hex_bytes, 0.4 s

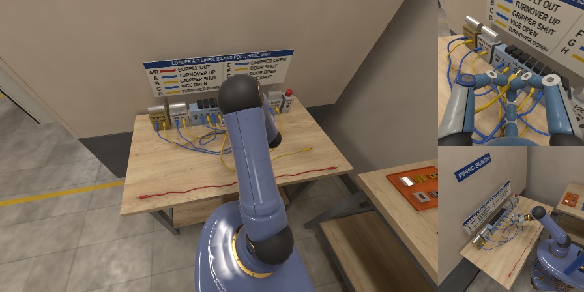R 37 536 590, -64 24 73, 77 19 61, 8, tips 0 -14 132, 7 4 128, -11 8 133. Base. Head -12 52. Camera 710, 0 79 62, 100 0 0

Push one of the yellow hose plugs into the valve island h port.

713D2B8927D66A38ECFF680080080080A80C827800800800800800800800800
